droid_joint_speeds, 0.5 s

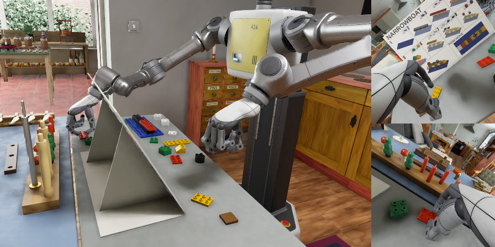R joints 48 29 -50 79 27 -65 62, 783 -152 13, 1 15 -99, 99 -10 0, 9, tips 17 33 122, 18 69 124, 7 47 74, -11 44 66. L joints 45 93 -72 128 40 -37 63, 550 376 113, 0 0 -100, -98 20 0, 16, tips 16 -28 122, 17 -73 124, 7 -47 80, -11 -44 71. Torso joints 669. Base. Camera 985 863 414, -52 -79 -33, -85 53 5

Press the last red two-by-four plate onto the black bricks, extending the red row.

[-0.18, 0.23, 0.04, 0.65, -0.03, -0.32, 0.16, 1.00, 0.000, 0.004, -0.001, 0.000, -0.004, -0.002, 0.000, 0.000, -0.008, 0.000, 0.004, -0.008, 0.00, -0.36, 0.02, 0.02, -0.15, -0.20, 0.13, 0.85, 0.000, 0.000, 0.000, 0.000, 0.000, 0.000, 0.000, 0.000, 0.000, 0.000, 0.000, 0.000, -0.001, 0.000, 0.000, 0.000]
